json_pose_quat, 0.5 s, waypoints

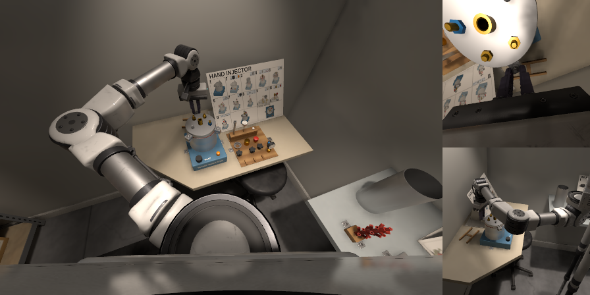R 767 103 170, 0 0 -100, -7 100 0, 14. Base. Head -1 55. Camera 242 -1 622, 57 -1 -82, -2 -100 0
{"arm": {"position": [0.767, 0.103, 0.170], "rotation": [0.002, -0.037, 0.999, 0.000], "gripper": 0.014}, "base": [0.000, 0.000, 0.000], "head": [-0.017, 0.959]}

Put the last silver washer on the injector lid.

{"arm": {"position": [0.767, 0.103, 0.169], "gripper": 0.024}, "head": [-0.018, 0.959]}
